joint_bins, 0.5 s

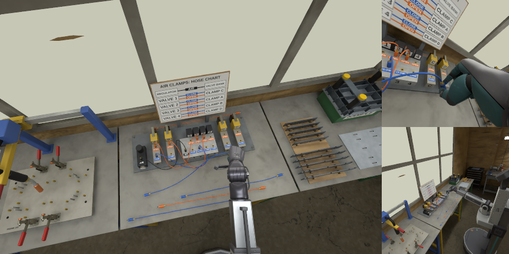R joints 10 98 139 -12 -51 20, 794 -152 189, 18 -4 -98, 88 -43 18, 0, tips 15 38 120, 16 63 122, 7 32 70, -8 29 64, -17 31 56. Torso joints 633. Base. Camera 493 103 1165, 47 -7 -88, -19 -98 -2

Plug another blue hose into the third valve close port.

118 125 142 146 139 190 0 129 136 124 129 120 125 128 128 128 128 128 128 128 128 128 128 128 128 128
